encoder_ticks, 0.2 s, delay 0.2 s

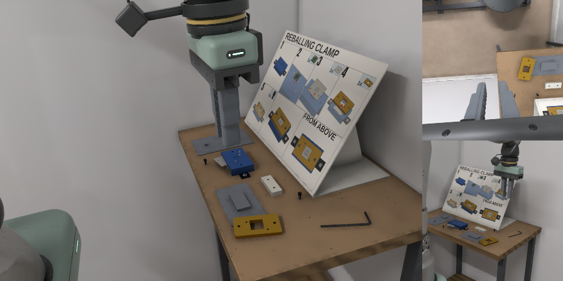R joints -21 2 -39 103 1 76 -19, 427 -116 291, 0 0 -100, -2 100 0, 17. Torso joints 488. Camera 332 -482 482, 17 86 -47, 96 -25 -11
1808,2067,1610,3221,2058,2909,1837,17,488

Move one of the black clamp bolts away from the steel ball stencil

1737,2073,1692,3313,2059,2812,1975,17,488
